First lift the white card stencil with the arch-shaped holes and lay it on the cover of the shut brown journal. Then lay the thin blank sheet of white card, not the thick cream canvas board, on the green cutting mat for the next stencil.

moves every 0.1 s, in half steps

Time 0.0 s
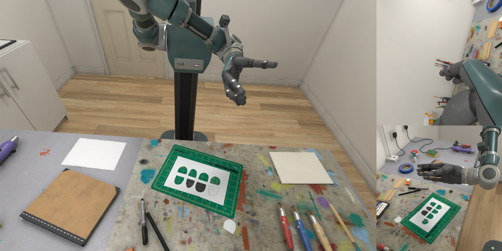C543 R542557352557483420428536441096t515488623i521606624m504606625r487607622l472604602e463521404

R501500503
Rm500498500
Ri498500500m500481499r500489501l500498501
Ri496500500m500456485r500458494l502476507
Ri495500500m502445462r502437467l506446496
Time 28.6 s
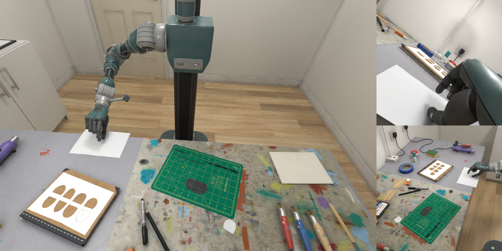C543 R409649386501578437502437422014t515527624i516569625m506544575r490541566l478539559e399617516

R505488526488500500500t500493501
R502476513488500500500t500493501
R503478502t500497500
Rt500502500
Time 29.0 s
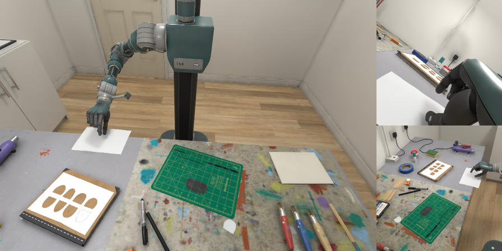C543 R409646390501573432502432427020t515521625i516569625m506544575r490541566l478539559e403617521

hold
Rt500503500
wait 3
R501500498
hold
R501500498
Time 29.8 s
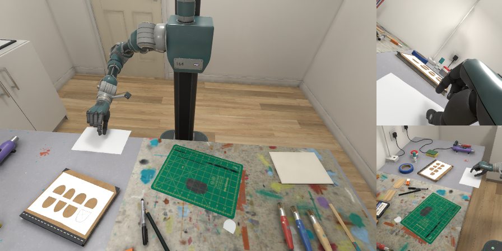C543 R409646390501573432502432427017t515524625i516569625m506544575r490541566l478539559e403617521

hold
hold
R503500518494504499500
R504500540486508496500
R502500565479512492500
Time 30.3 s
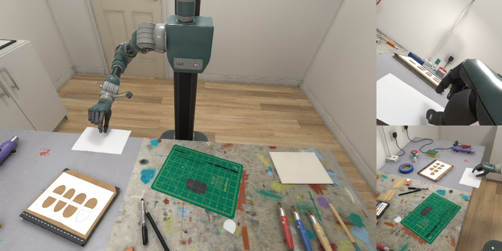C543 R410645395500569427498427431017t515524625i515569625m506544575r490541566l478539559e408618525

R502502577474514489500
R501520574471518489500
R501538555470518488500
R500552519471516489500
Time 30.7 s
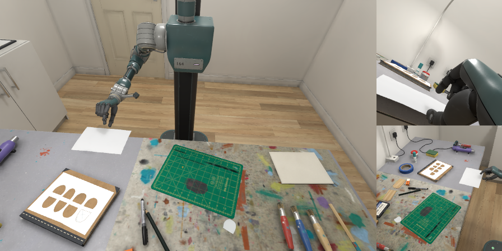C543 R409650408496553415485416448017t515524625i515569625m506544575r490541566l478539559e431622536

R498554485478514491500t500504499i499498500
R496538460486510496500t500506499i499496500
R498514454494504499500t500505500i500496500
R498500468t500504500i500495500
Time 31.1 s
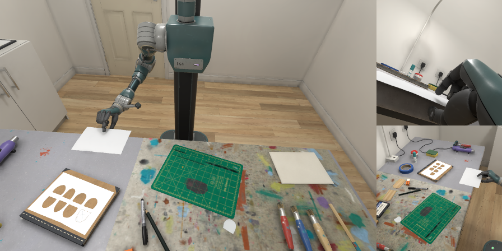C543 R408655401492545411479412457010t515529624i515565625m506543574r490541566l478539559e439633529

R501496487500500500500t500503500i501495500
R503494499t500504500i500495500
R504492500i501495500
R503494502t500504500i500495500
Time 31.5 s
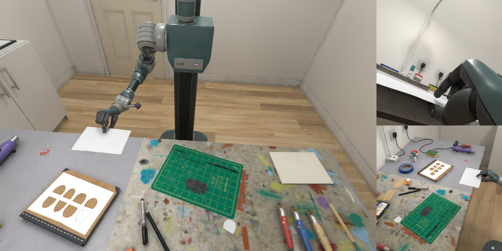C543 R409654400492545411479412457003t515533624i516559626m506543574r490541566l478539559e438634528

R503494499t500504500i501495500
R503494499t500504500i501495500
R503492499t500504500i501495500
Rt500504500i501495500
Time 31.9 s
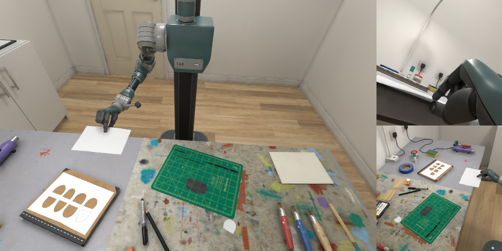C543 R409653400492545411479412457000t515538624i517554626m506543574r490541566l478539559e438634529

R503496499t500504500i501495499
R503496499t500505500i501494498
Rt499506500
R503498499t500508499
